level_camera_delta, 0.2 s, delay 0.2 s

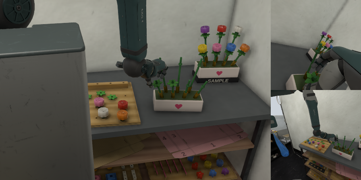R 91 525 963, 11 91 41, 65 -38 66, 43, tips 14 16 124, 24 73 126, 7 75 125. Base. Camera 669, 1 51 86, 100 -2 0

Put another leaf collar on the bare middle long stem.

R460479501497493502499t501503500i500503500m500501500 B500500500
